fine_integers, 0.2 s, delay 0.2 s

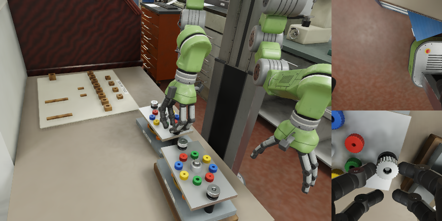R 508 179 101, 19 1 -98, -4 100 0, 23, tips 19 -19 146, 18 21 146, -18 14 144, -18 -12 144. L 358 468 72, 0 0 -100, 0 -100 0, 126, tips 18 74 147, 18 -74 147, -18 -74 147, -18 74 147. Base. Camera 914 590 520, -57 -63 -53, -77 64 7
50780,17925,10101,-528,29503,69,2341,1871,-1880,14600,1842,2060,14647,-1842,1406,14440,-1842,-1199,14427,35789,46773,7219,31395,7,-37,12610,1844,7400,14657,1842,-7408,14653,-1842,-7408,14653,-1842,7408,14653,0,0,0

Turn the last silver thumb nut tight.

50190,16569,10081,12798,26789,-1201,785,1871,-1080,14400,1742,730,14240,-1842,982,14317,-1842,-765,14308,35793,46738,7237,31397,7,-25,12610,1844,7400,14657,1842,-7408,14653,-1842,-7408,14653,-1842,7408,14653,2,2,2
